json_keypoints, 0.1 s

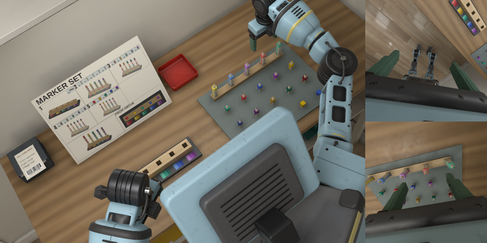R 419 -715 164, 1 1 -100, -50 -87 -1, 83. L 423 54 423, 0 0 -100, 0 -100 0, 110. Base. Camera 92 228 1481, 30 -36 -88, -89 -43 -13
{"right": {"points": [417.1, -716.1, 284.0, 444.2, -670.6, 164.6, 392.9, -760.1, 163.4]}, "left": {"points": [422.3, 54.2, 543.0, 422.6, -10.8, 423.0, 422.7, 119.2, 423.0]}, "base": [0.0, 0.0, 0.000]}

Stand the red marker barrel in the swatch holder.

{"right": {"points": [415.5, -716.1, 253.1, 434.5, -684.9, 133.5, 399.5, -745.8, 132.7]}, "left": {"points": [422.4, 54.1, 543.1, 422.6, -10.9, 423.1, 422.7, 119.1, 423.1]}}
